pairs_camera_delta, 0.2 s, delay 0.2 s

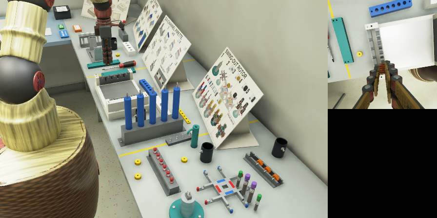R -277 -249 1524, -2 82 58, 25 56 -79, 11. Base. Camera 886, 3 -81 -59

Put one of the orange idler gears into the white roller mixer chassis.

position x=-16 y=+17 z=+21 rotation rx=+0.6 ry=-5.8 rz=-3.7 grip=-2 | base forward=+0 left=+0 turn_left=+0.0
